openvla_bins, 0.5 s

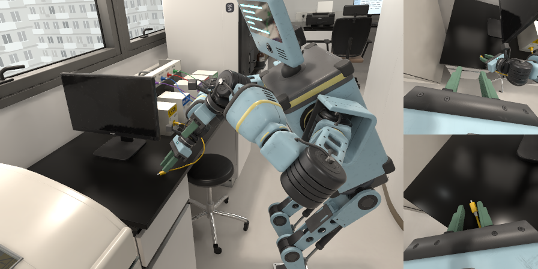R -144 125 1132, -64 76 14, -30 -41 86, 30. L -36 -14 882, -57 55 61, 43 -43 79, 40. Base. Camera 1504, -6 -89 -45

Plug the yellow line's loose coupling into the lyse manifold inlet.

125 131 132 127 110 119 69 128 128 128 128 128 128 93 128 128 128
